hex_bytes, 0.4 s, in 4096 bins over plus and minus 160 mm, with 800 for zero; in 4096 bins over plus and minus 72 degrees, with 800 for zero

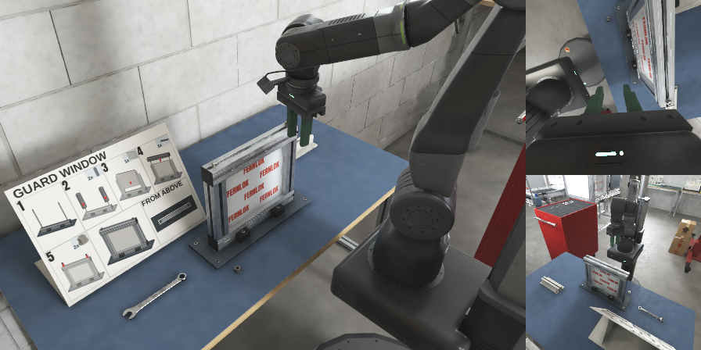R 83 504 816, 0 100 1, -55 -1 83, 36. Base. Camera 1608, 0 60 80, 100 -1 0

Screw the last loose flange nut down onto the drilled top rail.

A366A4A147FE803513AC4800800800
